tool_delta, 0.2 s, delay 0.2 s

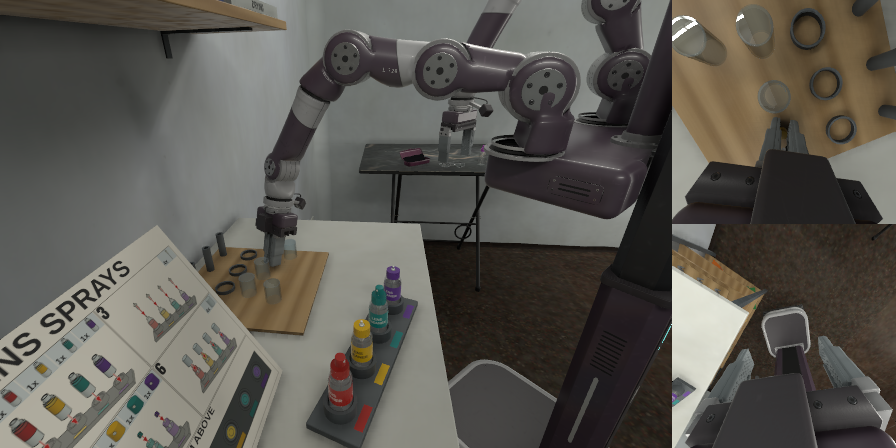R 336 266 975, 0 100 0, 80 0 60, 94. L -167 438 708, -17 97 -19, -75 0 66, 12. Base. Camera 1284, -1 44 90, 100 3 0

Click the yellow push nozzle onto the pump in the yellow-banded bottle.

R500500500500500500500 L520473454501500495494 B500500500
